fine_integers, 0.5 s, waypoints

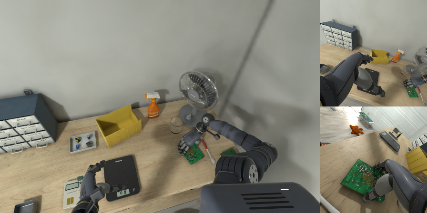R 260 -471 24, -5 6 -100, 51 86 2, 96, tips 15 -10 124, 21 102 126, 4 102 126, -13 102 121, -28 98 106. L 426 -41 386, -19 -72 -67, -97 25 0, 96, tips 15 12 123, 21 -106 124, 3 -106 126, -12 -107 121, -28 -103 103. Camera 193 93 1006, 29 -59 -75, -87 -48 4
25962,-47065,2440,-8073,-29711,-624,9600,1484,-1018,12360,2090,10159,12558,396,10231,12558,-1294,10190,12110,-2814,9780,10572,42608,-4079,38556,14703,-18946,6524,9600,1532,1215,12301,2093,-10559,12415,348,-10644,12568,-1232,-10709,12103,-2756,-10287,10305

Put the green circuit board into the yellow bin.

31123,-41933,7440,-8157,-29691,-633,8251,1589,-420,12560,2092,10098,12647,409,10071,12580,-1277,10031,12139,-2833,9873,10521,42585,-4036,38557,14699,-18948,6531,9600,1548,1130,12363,2085,-10526,12420,353,-10662,12566,-1225,-10705,12107,-2772,-10408,10227
